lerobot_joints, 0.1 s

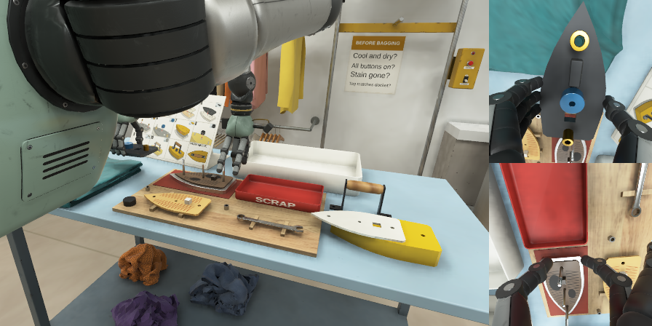R joints 107 23 -117 84 -72 18 -29, 593 -155 116, -2 -1 -100, -100 2 2, 41, tips 0 -36 145, 23 102 129, 0 23 147, -23 103 129. L joints 110 31 -125 82 -69 22 -41, 606 252 115, -4 -2 -100, 100 -1 -4, 89, tips 0 56 145, 23 -46 147, 0 -50 147, -23 -52 147. Torso joints 707. Base. Camera -168 -405 417, 89 28 -35, 31 -95 3
{"right_j1.pos": 106.9, "right_j2.pos": 22.8, "right_j3.pos": -117.4, "right_j4.pos": 84.1, "right_j5.pos": -71.7, "right_j6.pos": 18.1, "right_j7.pos": -28.5, "right_grip.pos": 32, "right_thumb_x.pos": 0.0, "right_thumb_y.pos": -35.6, "right_thumb_z.pos": 145.3, "right_index_x.pos": 23.0, "right_index_y.pos": 102.2, "right_index_z.pos": 129.3, "right_middle_x.pos": 0.0, "right_middle_y.pos": 22.9, "right_middle_z.pos": 146.9, "right_ring_x.pos": -23.0, "right_ring_y.pos": 102.6, "right_ring_z.pos": 128.9, "left_j1.pos": 109.9, "left_j2.pos": 31.0, "left_j3.pos": -124.8, "left_j4.pos": 81.7, "left_j5.pos": -68.8, "left_j6.pos": 22.2, "left_j7.pos": -41.5, "left_grip.pos": 71, "left_thumb_x.pos": 0.0, "left_thumb_y.pos": 56.4, "left_thumb_z.pos": 144.8, "left_index_x.pos": 23.0, "left_index_y.pos": -46.3, "left_index_z.pos": 146.6, "left_middle_x.pos": 0.0, "left_middle_y.pos": -50.4, "left_middle_z.pos": 146.6, "left_ring_x.pos": -23.0, "left_ring_y.pos": -51.7, "left_ring_z.pos": 146.7, "t1.pos": 707.3, "forward.pos": 0.0, "left.pos": 0.0, "turn_left.pos": 0.0}

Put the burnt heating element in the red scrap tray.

{"right_j1.pos": 105.5, "right_j2.pos": 15.4, "right_j3.pos": -116.0, "right_j4.pos": 77.4, "right_j5.pos": -72.3, "right_j6.pos": 19.7, "right_j7.pos": -27.5, "right_grip.pos": 23, "right_thumb_x.pos": 0.0, "right_thumb_y.pos": -23.6, "right_thumb_z.pos": 145.3, "right_index_x.pos": 23.0, "right_index_y.pos": 102.5, "right_index_z.pos": 129.0, "right_middle_x.pos": 0.0, "right_middle_y.pos": 22.0, "right_middle_z.pos": 146.9, "right_ring_x.pos": -23.0, "right_ring_y.pos": 101.8, "right_ring_z.pos": 129.5, "left_j1.pos": 110.2, "left_j2.pos": 31.2, "left_j3.pos": -124.7, "left_j4.pos": 81.9, "left_j5.pos": -69.0, "left_j6.pos": 22.3, "left_j7.pos": -41.4, "left_grip.pos": 59, "left_thumb_x.pos": 0.0, "left_thumb_y.pos": 16.4, "left_thumb_z.pos": 140.8, "left_index_x.pos": 23.0, "left_index_y.pos": -25.5, "left_index_z.pos": 144.6, "left_middle_x.pos": 0.0, "left_middle_y.pos": -29.5, "left_middle_z.pos": 145.6, "left_ring_x.pos": -23.0, "left_ring_y.pos": -32.6, "left_ring_z.pos": 145.8, "t1.pos": 707.6, "forward.pos": 0.0, "left.pos": 0.2, "turn_left.pos": 0.0}
